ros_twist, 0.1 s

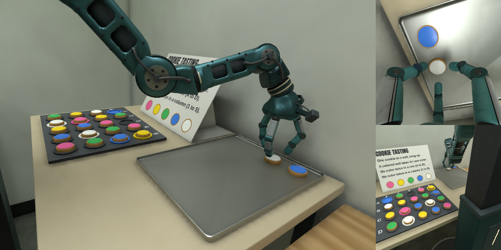R 587 -197 47, -1 0 -100, -78 63 1, 53, tips 0 -35 153, 30 17 153, -30 17 153. Base. Camera 91 -558 296, 48 81 -33, 87 -49 5

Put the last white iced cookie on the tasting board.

twist: {linear: {x: 0.000, y: 0.000, z: 0.000}, angular: {x: 0.00, y: 0.00, z: 0.00}}
gripper: {position: 0.053}
thumb: {thumb_x: 0.000, thumb_y: 0.000, thumb_z: 0.000}
index: {index_x: 0.000, index_y: 0.000, index_z: 0.000}
middle: {middle_x: 0.000, middle_y: 0.000, middle_z: 0.000}
cmd_vel: {linear: {x: 0.000, y: 0.000}, angular: {z: 0.00}}
